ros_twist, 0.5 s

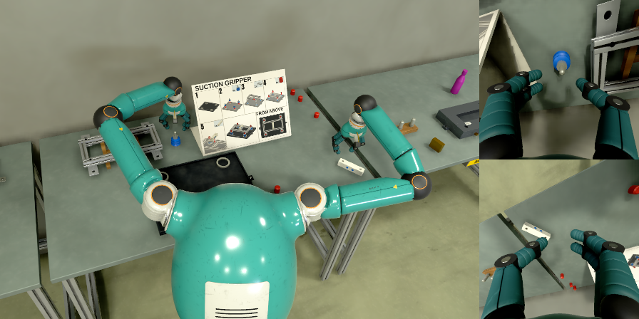R 379 -420 201, 14 1 -99, 0 100 1, 35, tips 0 -27 146, 12 25 146, -12 26 147. L 599 232 101, 17 1 -99, -7 100 0, 52, tips 0 35 146, 12 -34 146, -12 -34 146. Base. Camera -697 72 1242, 69 -6 -72, -3 -100 6

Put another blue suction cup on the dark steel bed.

right_twist: {linear: {x: 0.000, y: 0.000, z: 0.000}, angular: {x: 0.00, y: 0.00, z: 0.00}}
right_gripper: {position: 0.035}
right_thumb: {thumb_x: 0.000, thumb_y: 0.000, thumb_z: 0.000}
right_index: {index_x: 0.000, index_y: 0.000, index_z: 0.000}
right_middle: {middle_x: 0.000, middle_y: 0.000, middle_z: 0.000}
left_twist: {linear: {x: 0.006, y: -0.005, z: -0.025}, angular: {x: 0.00, y: 0.00, z: 0.00}}
left_gripper: {position: 0.053}
left_thumb: {thumb_x: 0.000, thumb_y: 0.000, thumb_z: 0.000}
left_index: {index_x: 0.000, index_y: 0.000, index_z: 0.000}
left_middle: {middle_x: 0.000, middle_y: 0.000, middle_z: 0.000}
cmd_vel: {linear: {x: 0.000, y: 0.000}, angular: {z: 0.000}}
